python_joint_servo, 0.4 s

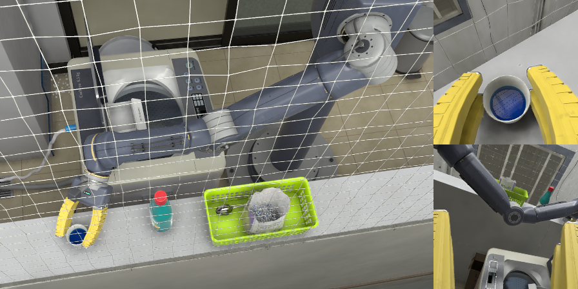R joints 31 25 3 129 -92 101 -69, 389 -129 1230, -18 98 -7, 96 19 22, 110. L joints 52 8 18 64 106 85 17, 788 608 1023, 34 78 -53, 92 -40 0, 50. Camera 568 1001 2365, -10 -43 -90, -99 6 8
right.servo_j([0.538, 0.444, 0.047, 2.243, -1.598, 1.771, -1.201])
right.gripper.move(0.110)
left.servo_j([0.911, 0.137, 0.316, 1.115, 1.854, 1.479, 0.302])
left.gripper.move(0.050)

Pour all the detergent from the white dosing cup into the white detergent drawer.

left.servo_j([0.920, 0.134, 0.318, 1.130, 1.846, 1.498, 0.278])
left.gripper.move(0.046)
